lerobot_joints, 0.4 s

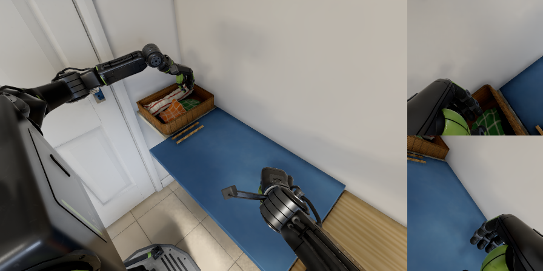R joints 90 57 -114 121 35 -37 60, 460 -153 137, 12 7 -99, 84 53 14, 42, tips 15 19 125, 21 76 126, 4 76 125, -12 76 121, -28 77 109. L joints 51 54 -44 81 55 -58 17, 609 386 168, 8 0 -100, -100 3 -8, 14, tips 16 -32 123, 21 -61 125, 4 -62 125, -13 -64 122, -28 -66 109. Torso joints 477. Base. Camera 162 -265 669, 44 54 -72, 75 -66 -4
{"right_j1.pos": 89.6, "right_j2.pos": 57.3, "right_j3.pos": -114.3, "right_j4.pos": 121.0, "right_j5.pos": 34.8, "right_j6.pos": -37.0, "right_j7.pos": 60.5, "right_grip.pos": 44, "right_thumb_x.pos": 15.3, "right_thumb_y.pos": 18.6, "right_thumb_z.pos": 124.7, "right_index_x.pos": 20.9, "right_index_y.pos": 75.7, "right_index_z.pos": 125.8, "right_middle_x.pos": 3.9, "right_middle_y.pos": 75.5, "right_middle_z.pos": 125.4, "right_ring_x.pos": -12.4, "right_ring_y.pos": 76.0, "right_ring_z.pos": 121.4, "right_little_x.pos": -27.9, "right_little_y.pos": 77.4, "right_little_z.pos": 109.2, "left_j1.pos": 51.0, "left_j2.pos": 54.3, "left_j3.pos": -44.3, "left_j4.pos": 81.3, "left_j5.pos": 54.9, "left_j6.pos": -57.8, "left_j7.pos": 17.3, "left_grip.pos": 15, "left_thumb_x.pos": 15.5, "left_thumb_y.pos": -32.1, "left_thumb_z.pos": 123.5, "left_index_x.pos": 21.0, "left_index_y.pos": -61.0, "left_index_z.pos": 125.1, "left_middle_x.pos": 3.6, "left_middle_y.pos": -62.1, "left_middle_z.pos": 124.8, "left_ring_x.pos": -12.8, "left_ring_y.pos": -64.4, "left_ring_z.pos": 122.0, "left_little_x.pos": -27.8, "left_little_y.pos": -66.0, "left_little_z.pos": 109.4, "t1.pos": 476.7, "forward.pos": 0.0, "left.pos": 0.0, "turn_left.pos": 0.0}

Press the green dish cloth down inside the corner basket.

{"right_j1.pos": 89.6, "right_j2.pos": 57.3, "right_j3.pos": -114.3, "right_j4.pos": 121.0, "right_j5.pos": 34.9, "right_j6.pos": -37.0, "right_j7.pos": 60.5, "right_grip.pos": 44, "right_thumb_x.pos": 15.4, "right_thumb_y.pos": 18.8, "right_thumb_z.pos": 124.7, "right_index_x.pos": 20.9, "right_index_y.pos": 75.7, "right_index_z.pos": 125.8, "right_middle_x.pos": 3.9, "right_middle_y.pos": 75.8, "right_middle_z.pos": 125.4, "right_ring_x.pos": -12.4, "right_ring_y.pos": 75.5, "right_ring_z.pos": 121.3, "right_little_x.pos": -27.9, "right_little_y.pos": 77.6, "right_little_z.pos": 109.2, "left_j1.pos": 49.5, "left_j2.pos": 51.7, "left_j3.pos": -43.7, "left_j4.pos": 71.3, "left_j5.pos": 54.5, "left_j6.pos": -49.3, "left_j7.pos": 12.2, "left_grip.pos": 19, "left_thumb_x.pos": 15.0, "left_thumb_y.pos": -30.3, "left_thumb_z.pos": 124.4, "left_index_x.pos": 21.0, "left_index_y.pos": -63.1, "left_index_z.pos": 124.9, "left_middle_x.pos": 4.1, "left_middle_y.pos": -63.6, "left_middle_z.pos": 125.2, "left_ring_x.pos": -12.8, "left_ring_y.pos": -64.3, "left_ring_z.pos": 122.0, "left_little_x.pos": -27.9, "left_little_y.pos": -65.8, "left_little_z.pos": 109.4, "t1.pos": 476.7, "forward.pos": 0.0, "left.pos": 0.0, "turn_left.pos": 0.0}
